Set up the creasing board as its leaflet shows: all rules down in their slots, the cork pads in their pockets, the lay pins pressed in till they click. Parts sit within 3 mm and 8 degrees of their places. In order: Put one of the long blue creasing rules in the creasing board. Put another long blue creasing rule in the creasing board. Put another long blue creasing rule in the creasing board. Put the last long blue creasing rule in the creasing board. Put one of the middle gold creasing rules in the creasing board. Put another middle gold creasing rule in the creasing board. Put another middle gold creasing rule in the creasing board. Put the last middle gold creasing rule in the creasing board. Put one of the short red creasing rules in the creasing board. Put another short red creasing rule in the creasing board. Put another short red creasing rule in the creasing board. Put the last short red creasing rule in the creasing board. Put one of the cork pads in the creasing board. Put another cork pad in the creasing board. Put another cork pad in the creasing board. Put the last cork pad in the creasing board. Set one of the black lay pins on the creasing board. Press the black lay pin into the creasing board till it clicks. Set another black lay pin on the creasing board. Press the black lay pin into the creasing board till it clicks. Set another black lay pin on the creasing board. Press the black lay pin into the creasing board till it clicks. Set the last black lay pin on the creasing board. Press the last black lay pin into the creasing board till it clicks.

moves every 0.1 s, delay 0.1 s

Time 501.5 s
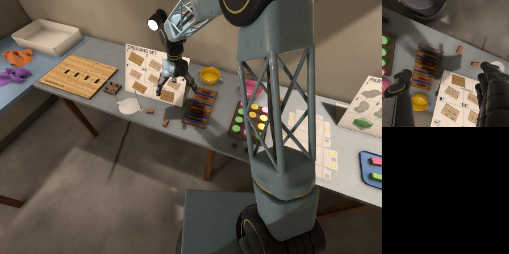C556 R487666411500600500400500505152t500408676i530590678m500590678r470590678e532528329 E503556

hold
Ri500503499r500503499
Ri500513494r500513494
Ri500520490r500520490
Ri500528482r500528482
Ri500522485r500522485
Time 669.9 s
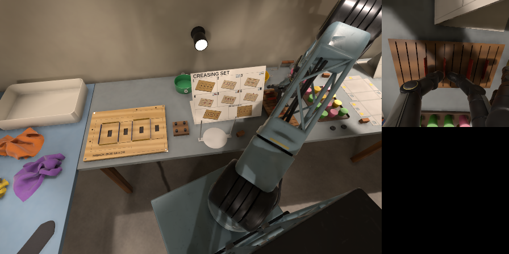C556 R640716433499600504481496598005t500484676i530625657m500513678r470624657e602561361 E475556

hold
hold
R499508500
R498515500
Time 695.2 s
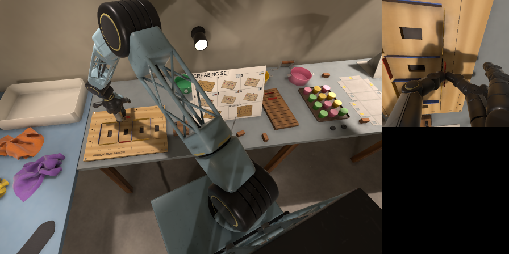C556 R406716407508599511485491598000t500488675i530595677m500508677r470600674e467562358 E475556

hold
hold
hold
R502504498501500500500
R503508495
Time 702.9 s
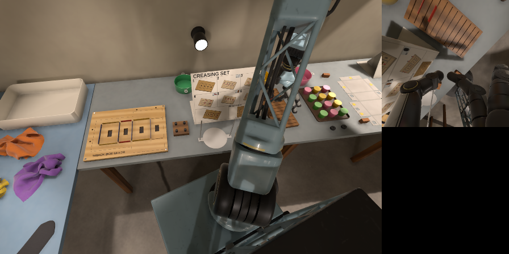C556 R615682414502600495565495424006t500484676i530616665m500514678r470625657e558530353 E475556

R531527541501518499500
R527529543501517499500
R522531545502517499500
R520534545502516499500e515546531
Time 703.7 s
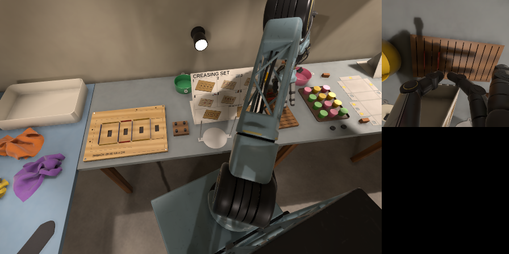C556 R634708447500600495523495403006t500484676i530616665m500514678r470625657e571566381 E475556

R503521509
R501512503
R500505500
R500502500501500500500
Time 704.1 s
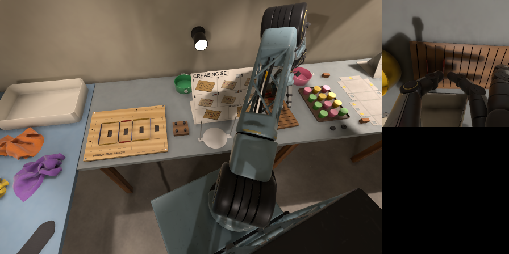C556 R636716450501600495520495402006t500484676i530616665m500514678r470625657e573576385 E475556

R499501500
hold
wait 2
R501500500
R501501500
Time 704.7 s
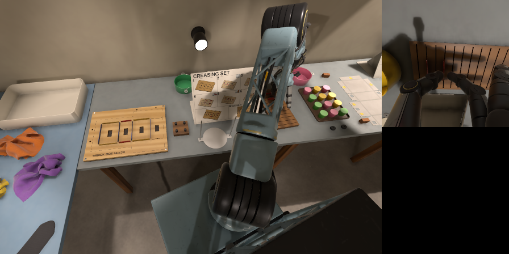C556 R636716450501600496520496402006t500484676i530616665m500514678r470625657e573576385 E475556

R500507499
R499513500
R499516500500501499500
R499514500
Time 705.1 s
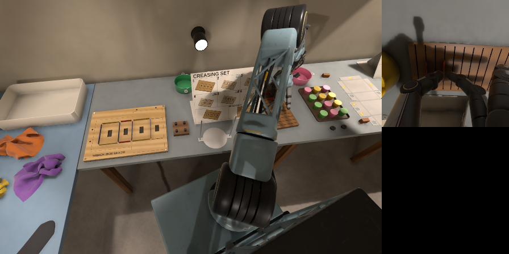C556 R636719450501600496520496402006t500484676i530616665m500514678r470625657e573578386 E475556

R499508500
hold
hold
Rt500504500i500509492m500497500
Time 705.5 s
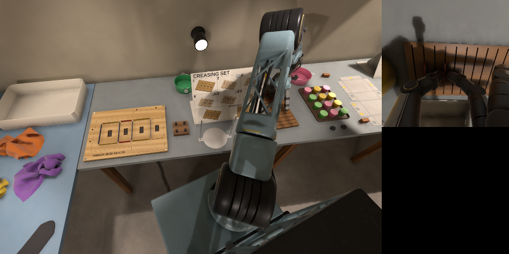C556 R636722450502600496519496402006t500485676i530616665m500514678r470625657e573580387 E475556

Rt500505500m500495500
Rt500505500m500495500
Rt500505500m500495500
R500497499t500503498i500504496m500494497r500499502
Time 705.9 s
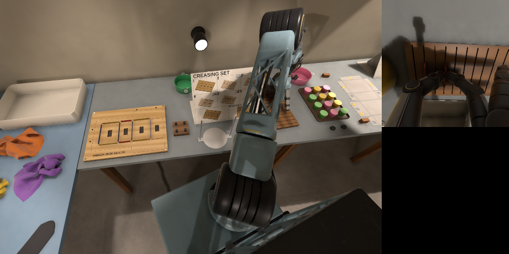C556 R636722450502600496519496402000t500488676i530620661m500511679r470625657e573580387 E475556

R500492499t500507496i500501500m500488494r500496504
R500485500t500510494i500496503m500483491r500493506
R500479500i500494505r500493506
R500482500t500511496i500492506r500492506
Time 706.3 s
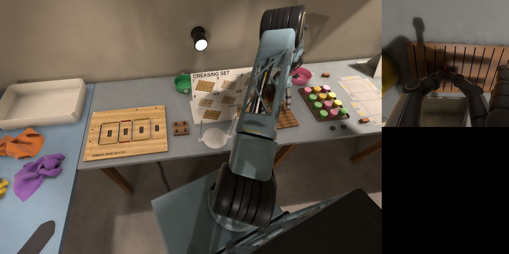C556 R636718450502600496519496402000t500489675i530618663m500509677r470620661e573578386 E475556

R499491500i500492506r500492506
Ri500493505r500492506
Ri500494504r500492505
Rr500492505
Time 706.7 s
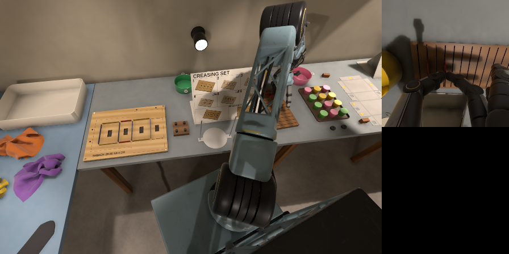C556 R635715450502600496519496402000t500489675i530609669m500509677r470611668e572575385 E475556

Rr500492505
Ri500498501r500492505
R500499499
Ri500497501
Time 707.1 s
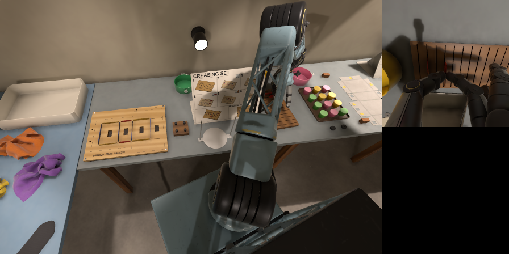C556 R636715450502600496519496402000t500490675i530605672m500509677r470602673e572575385 E475556

R500500499i500497502
Rt500510495i500496502
R500500499i500496502
R500497499i500498501
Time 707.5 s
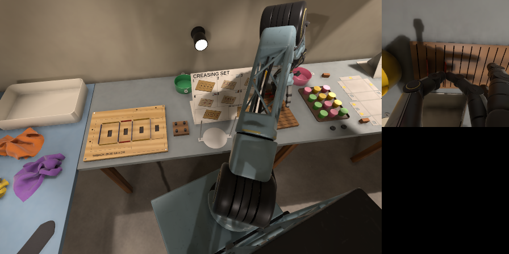C556 R636715450502600496519496402000t500490675i530602674m500509677r470600675e572575385 E475556

R499488495500499500500i500498501
R496476490500497500500
R493464482500493500500
R490458475499488501500
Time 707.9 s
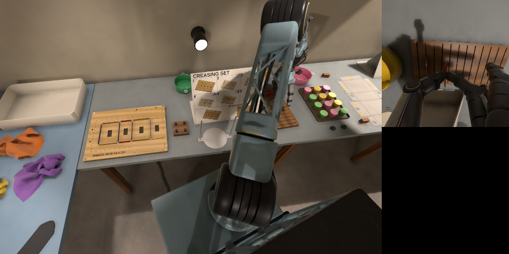C556 R635709447502600496522496402000t500490675i530599675m500509677r470599675e570571383 E475556

R489456469499484501500
R488457465499483501500e493453468
R486458463499483501500e493453465
R486459462498482500500e492456463
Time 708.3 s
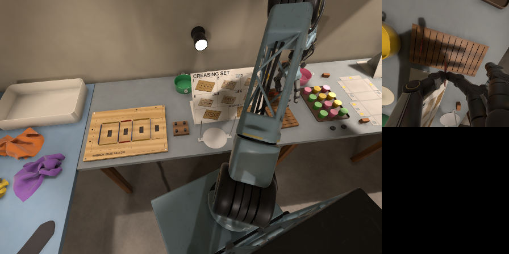C556 R630691434502600497542496409000t500490675i530599675m500509677r470599675e567552372 E475556

R483460462498481500500e489458462
R479461463498481501500
R474464465498480501500
R469469467498480501500
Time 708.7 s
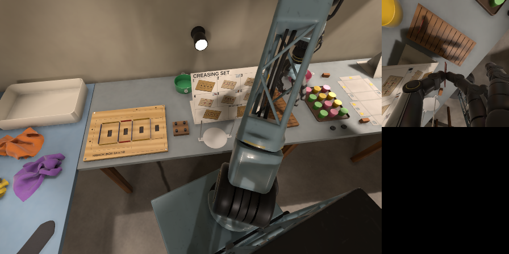C556 R623675419503600496565495424000t500490675i530599675m500509677r470599675e563534356 E475556

R464474471498481500500
R460477474498481500500
R456482478498481501500
R454486481498481501500
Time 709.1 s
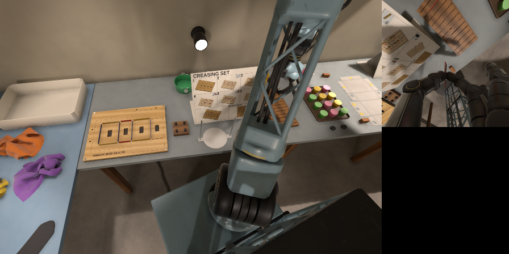C556 R608664407504600496583494445000t500490675i530599675m500509677r470599675e555521341 E475556

R453489484498481500500
R451491486498480500500
R451493488498480500500
R452495489499481501500
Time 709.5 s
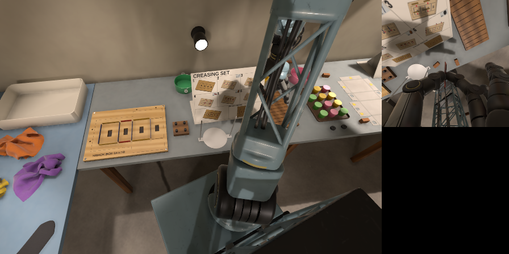C556 R589660401506600496595493470000t500490675i530599675m500509677r470599675e547513329 E475556

R451497491499481501500
R452499492499481500500
R451500493499481500500
R451500494499481500500
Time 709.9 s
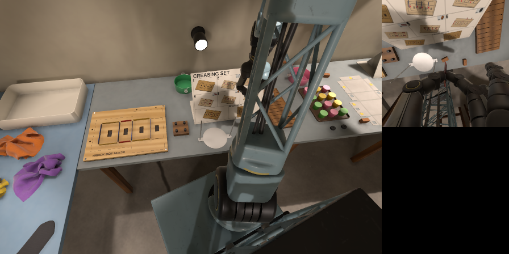C556 R569659397507600497600493497000t500490675i530599675m500509677r470599675e541510320 E475556

R451500493498481500500
R451499493499481500500
R451500493499481500500e494496490
R452500493499481500500
